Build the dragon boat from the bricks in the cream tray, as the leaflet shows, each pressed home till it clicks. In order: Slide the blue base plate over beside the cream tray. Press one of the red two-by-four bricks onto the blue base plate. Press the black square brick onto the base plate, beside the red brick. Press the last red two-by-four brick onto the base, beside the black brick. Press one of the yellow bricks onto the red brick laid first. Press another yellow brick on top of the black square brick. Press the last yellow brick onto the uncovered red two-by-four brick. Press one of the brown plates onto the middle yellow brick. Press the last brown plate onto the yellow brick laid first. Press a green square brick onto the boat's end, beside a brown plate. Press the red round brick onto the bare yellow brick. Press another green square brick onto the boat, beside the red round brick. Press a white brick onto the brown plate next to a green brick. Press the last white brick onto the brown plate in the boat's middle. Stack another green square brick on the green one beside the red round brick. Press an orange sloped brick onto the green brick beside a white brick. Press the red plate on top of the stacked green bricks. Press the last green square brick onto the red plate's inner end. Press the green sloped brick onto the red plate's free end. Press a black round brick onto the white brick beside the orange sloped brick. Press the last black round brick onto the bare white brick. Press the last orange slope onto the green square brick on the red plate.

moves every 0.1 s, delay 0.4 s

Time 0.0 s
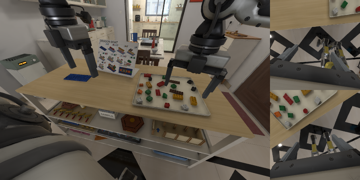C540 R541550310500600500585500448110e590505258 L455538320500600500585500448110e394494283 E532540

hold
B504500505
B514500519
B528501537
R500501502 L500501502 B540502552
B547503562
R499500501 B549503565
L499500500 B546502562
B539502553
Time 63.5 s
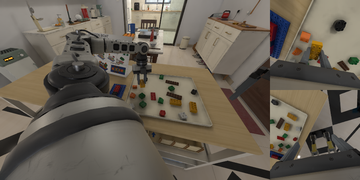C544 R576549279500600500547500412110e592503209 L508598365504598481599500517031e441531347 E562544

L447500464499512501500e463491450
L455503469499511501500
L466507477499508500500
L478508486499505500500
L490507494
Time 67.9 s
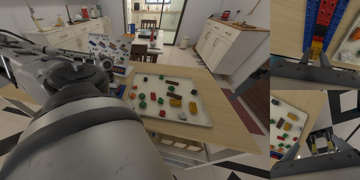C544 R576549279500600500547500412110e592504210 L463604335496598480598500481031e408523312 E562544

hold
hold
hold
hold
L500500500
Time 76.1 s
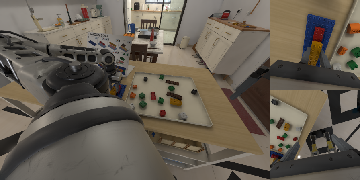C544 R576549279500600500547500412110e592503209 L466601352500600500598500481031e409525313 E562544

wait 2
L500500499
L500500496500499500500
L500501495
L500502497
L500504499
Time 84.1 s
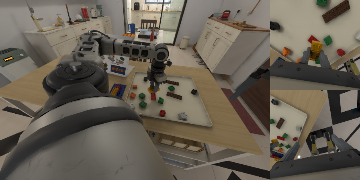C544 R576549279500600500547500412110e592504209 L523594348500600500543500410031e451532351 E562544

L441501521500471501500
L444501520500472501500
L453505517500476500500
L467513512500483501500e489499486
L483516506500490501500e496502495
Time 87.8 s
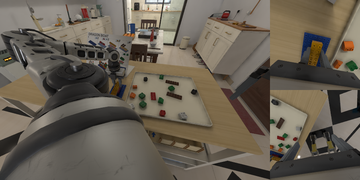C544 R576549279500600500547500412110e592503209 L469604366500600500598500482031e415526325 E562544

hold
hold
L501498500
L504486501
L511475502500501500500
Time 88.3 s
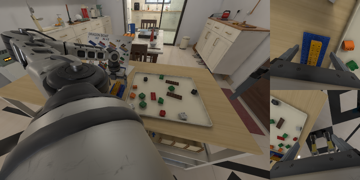C544 R576549279500600500547500412110e592503209 L469604366500600500598500481106e415526324 E562544

L531479505500502500500
L552490508499503500500
L562497510499503500500
L564500510500503500500
L564500509501503500500
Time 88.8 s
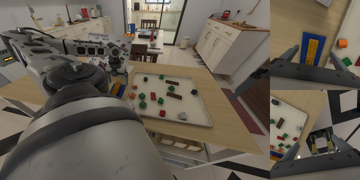C544 R576549279500600500547500412110e592504210 L473597367500600500598500481106e415526325 E562544

L565500510501503500500
L565500510500503500500
L564500510500503500500e559507522
L564500510500503500500e560505515
L565500510501503499500e562503510
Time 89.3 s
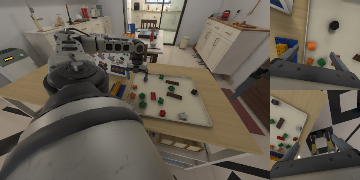C544 R576549279500600500547500412110e592503209 L506596372500600500597500475106e437530344 E562544

L565501509501504499500
L564500510501504499500
L561503510501503500500
L555508509501503500500
L540514507
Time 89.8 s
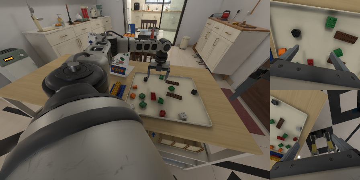C544 R576549279500600500547500412110e592504209 L540596377499600499595500470106e469534354 E562544

L525518505501502499500
L511514504
L504506502
hold
L500501501500500500500
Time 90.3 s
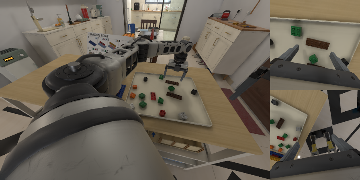C544 R576549279500600500547500412110e592504210 L567600381499600499594501465106e502537349 E562544

L499501501
hold
hold
hold
L500504501
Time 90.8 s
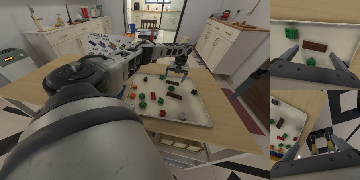C544 R576549279500600500547500412110e592504209 L569603382500600500593500464106e507539347 E562544

L500508502
L500513502
L500515501
L500513500
L500509500
L500505500
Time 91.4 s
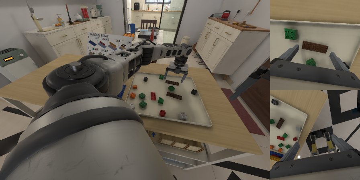C544 R576549279500600500547500412110e592504209 L569605382500600500593500464106e507540347 E562544

hold
hold
hold
hold
L500499500500499499460
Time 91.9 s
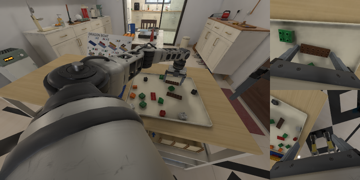C544 R576549279500600500547500412110e592504209 L569610382500600500593500464106e508543346 E562544

L500499500500499499460
L500500500500500500460
L500501500500500500490
L500492500500500500490
L499477500500500500490e496487505
L491467498e482481511
L475467492500498500500e462482518
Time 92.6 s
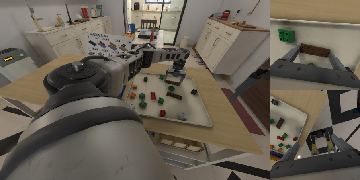C544 R576549279500600500547500412110e592504209 L569610382500600500594500465095e508543346 E562544

L459473488500497500500e444485519
L448482485499497500500
L442490482499497500500
L439497481499497501500
L439499481499497501500
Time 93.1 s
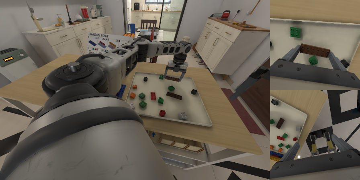C544 R576549279500600500547500412110e592503210 L565599381501600501594500466095e499536351 E562544

L439500481499497501500
L439500481499497500500
L439501481499497500500
L440501482500497500500
L440501482500497501500e446492470
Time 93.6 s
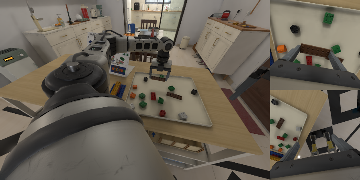C544 R576549279500600500547500412110e592504209 L535594372501600501596500471095e465533354 E562544

L439501482499497501500e447495464
L439501482499497500500
L441500482
L444500483500498501500
L451502485500497501500e470493455
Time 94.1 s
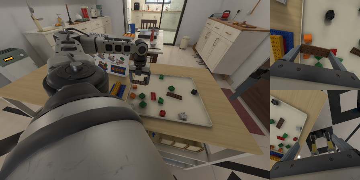C544 R576549279500600500547500412110e592504209 L503594362501600501597499477095e434529342 E562544

L462506488e478497463
L475508492
L489507497500499500500
L497506500
L500505501
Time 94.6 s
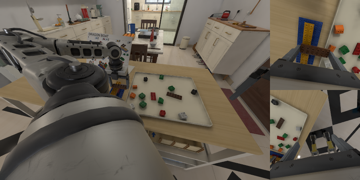C544 R576549279500600500547500412110e592504210 L473594353501600501598499481095e411525318 E562544

L500504500
L500503500
L500503500
hold
L500501500
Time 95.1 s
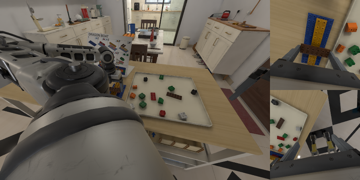C544 R576549279500600500547500412110e592504209 L466598351501600501598499482095e408525312 E562544

hold
hold
hold
hold
L499500501
L499501501
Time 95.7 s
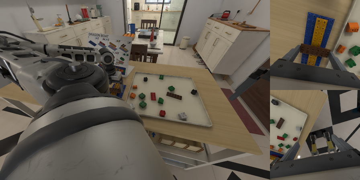C544 R576549279500600500547500412110e592504209 L466599351501600501598499483095e408525312 E562544

L499502500
L500504500
L500505500
L500507500
L500509500
L500509500499500500500
L500511500
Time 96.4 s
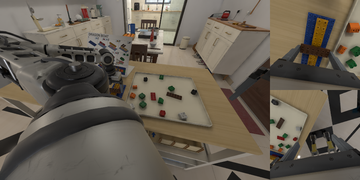C544 R576549279500600500547500412110e592504210 L466600351501600501598499483095e408525312 E562544

L500514500
L500501501
hold
hold
hold
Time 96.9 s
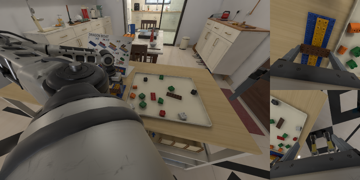C544 R576550279500600500547500412110e592504210 L466601351501600501599500483095e408525313 E562544

hold
hold
L500499499500500500511
hold
hold
hold
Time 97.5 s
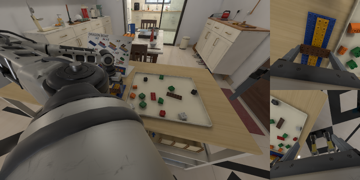C544 R576549279500600500547500412110e592504209 L466601351501600500599499483095e408525313 E562544

L502496500
L508485500
L520479499500502500500
L539486499500503500500
L554495499500504501500e530510547
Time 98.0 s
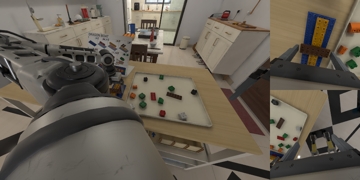C544 R576549279500600500547500412110e592504209 L466601351501600500599499483106e408525313 E562544

L562499499500505501500
L563499499500505500500
L562500499500505499500
L562501499500505499500
L563500499500504500500
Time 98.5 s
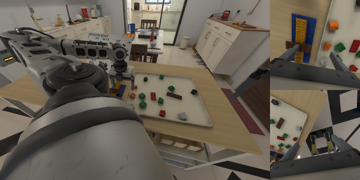C544 R576549279500600500547500412110e592503209 L485594350500600500598500478106e415526324 E562544

L563500499500504500500e561508528
L563500499500505500500e561504522
L562501499500505499500
L562501499500505499500
L560503499500505500500
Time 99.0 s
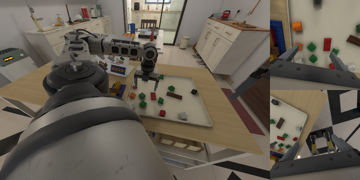C544 R576549279500600500547500412110e592503209 L518594350499600500595501470106e443531348 E562544

L557508499501505500500
L548513500501504499500
L533519500500503499500
L518519501500502499500e519504496
L506513502e506501499
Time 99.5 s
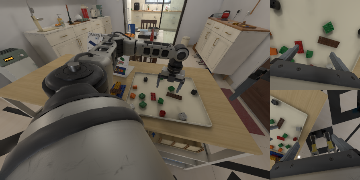C544 R576550279500600500547500412110e592504209 L551595349499600499592501462106e476535355 E562544

L501504501
hold
hold
hold
L499506501
